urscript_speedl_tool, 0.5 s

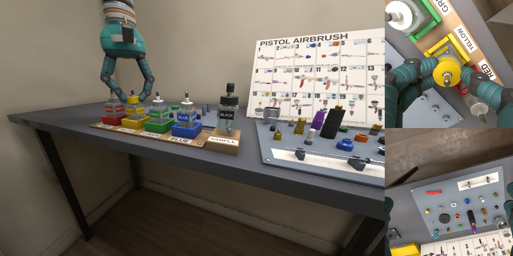R 245 -137 55, 0 100 0, -83 0 56, 126, tips 0 -75 146, 12 74 147, -12 74 147. L -153 36 334, 0 100 0, -88 -1 -47, 23, tips 0 20 145, 12 -20 146, -12 -20 146. Base. Head 34 20. Camera 122, 0 35 94, 100 0 0

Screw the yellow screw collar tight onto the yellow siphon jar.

speedl(in_tool([0.000, 0.000, 0.000, 0.00, 0.00, 0.00]), a=5) # right
rq_move(0) # right
set_thumb([0.000, 0.000, 0.000]) # right
set_index([0.000, 0.000, 0.000]) # right
set_middle([0.000, 0.000, 0.000]) # right
speedl(in_tool([0.000, -0.002, 0.001, 0.00, 0.00, -0.04]), a=5) # left
rq_move(184) # left
set_thumb([0.000, 0.034, 0.007]) # left
set_index([0.000, -0.029, 0.006]) # left
set_middle([0.000, -0.032, 0.005]) # left
set_base([0.000, 0.000, 0.000])
set_head([0.00, 0.00])
